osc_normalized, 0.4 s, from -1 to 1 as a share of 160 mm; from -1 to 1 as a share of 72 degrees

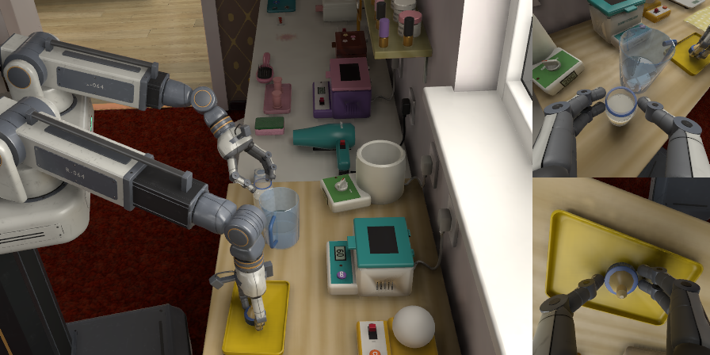R 470 -466 871, -1 1 -100, -11 99 1, 46, tips 0 -33 145, 12 30 147, -12 31 146. L 553 -124 956, 42 -61 -67, -82 -57 0, 44, tips 0 31 145, 12 -29 147, -12 -30 146. Camera 392 -1410 1930, 11 79 -60, 98 -19 -7

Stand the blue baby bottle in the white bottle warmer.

[-0.002, -0.005, 0.015, 0.000, 0.000, 0.000, 0.03, 0.000, -0.010, 0.000, 0.000, 0.010, 0.000, 0.000, 0.007, 0.001, 0.000, -0.001, -0.002, 0.000, 0.000, 0.000, 0.45, 0.000, -0.035, 0.000, 0.000, 0.037, 0.000, 0.000, -0.022, 0.000]
